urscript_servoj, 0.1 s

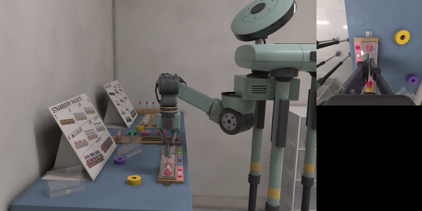R joints 42 107 -69 134 117 -93 5, 499 155 96, 0 0 -100, 100 0 0, 1. Torso joints 591. Base. Camera 468 1220 447, 6 -98 -16, -100 -6 1
servoj([0.7403, 1.8645, -1.1964, 2.3324, 2.0404, -1.6218, 0.0923])
rq_move(253)
set_torso([0.591])
set_base([0.000, 0.000, 0.0000])

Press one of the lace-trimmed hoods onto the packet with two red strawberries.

servoj([0.7392, 1.8572, -1.2110, 2.3403, 2.0257, -1.6144, 0.0955])
rq_move(255)
